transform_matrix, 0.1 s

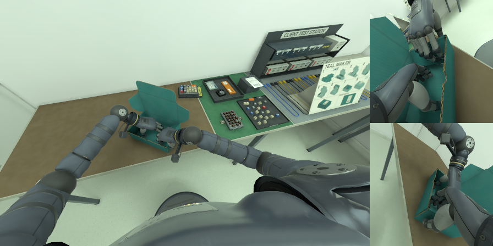R 421 1 844, 13 11 -99, 64 75 17, 43, tips 15 16 125, 21 72 125, 4 76 125, -13 71 121, -27 73 109. L 513 63 819, 1 -1 -100, 11 99 -1, 72, tips 15 -3 124, 21 -89 125, 4 -92 125, -13 -89 121, -28 -91 109. Base. Head -15 54. Camera 116 -20 1427, 57 -15 -81, -26 -97 0
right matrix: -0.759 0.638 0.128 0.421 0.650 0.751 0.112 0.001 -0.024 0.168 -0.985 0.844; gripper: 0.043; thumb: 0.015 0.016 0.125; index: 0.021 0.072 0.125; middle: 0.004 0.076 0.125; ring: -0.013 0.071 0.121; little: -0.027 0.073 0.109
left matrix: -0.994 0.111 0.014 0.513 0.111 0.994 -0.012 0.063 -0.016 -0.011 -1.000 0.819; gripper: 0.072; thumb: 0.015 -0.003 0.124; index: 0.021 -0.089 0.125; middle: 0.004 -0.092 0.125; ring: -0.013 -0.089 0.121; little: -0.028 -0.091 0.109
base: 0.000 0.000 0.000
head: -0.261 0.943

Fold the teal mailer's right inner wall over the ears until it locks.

right matrix: -0.779 0.623 0.072 0.423 0.627 0.774 0.085 -0.001 -0.003 0.111 -0.994 0.836; gripper: 0.028; thumb: 0.015 0.028 0.123; index: 0.021 0.067 0.124; middle: 0.004 0.073 0.124; little: -0.027 0.072 0.109
left matrix: -0.994 0.112 -0.002 0.512 0.112 0.994 -0.003 0.066 0.001 -0.003 -1.000 0.804; gripper: 0.055; thumb: 0.017 -0.013 0.125; middle: 0.004 -0.085 0.126; ring: -0.013 -0.090 0.121
